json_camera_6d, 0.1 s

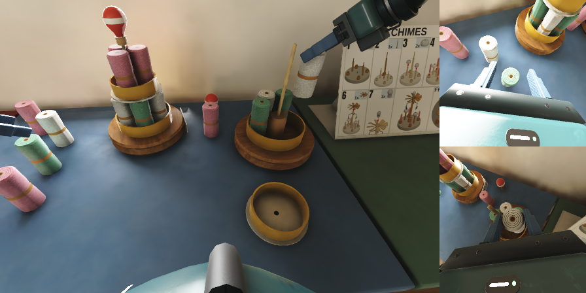R 199 -198 414, -49 16 86, 73 -47 50, 44. L -433 -43 415, 37 10 92, 85 36 -38, 66. Base. Head 1 43. Camera 389, 0 -73 -68
{"right": {"position": [0.199, -0.198, 0.414], "rotation": [-0.488, -0.866, -0.110, 0.725, -0.473, 0.500], "gripper": 0.044}, "left": {"position": [-0.433, -0.043, 0.415], "rotation": [0.371, -0.927, -0.044, 0.852, 0.359, -0.381], "gripper": 0.066}, "base": [0.000, 0.000, 0.000], "head": [0.022, 0.752]}

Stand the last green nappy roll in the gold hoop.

{"right": {"position": [0.199, -0.193, 0.419], "rotation": [-0.488, -0.866, -0.110, 0.725, -0.473, 0.500], "gripper": 0.041}, "left": {"position": [-0.432, -0.037, 0.421], "rotation": [0.372, -0.927, -0.044, 0.852, 0.359, -0.380], "gripper": 0.066}, "base": [0.000, 0.000, 0.000], "head": [0.022, 0.752]}
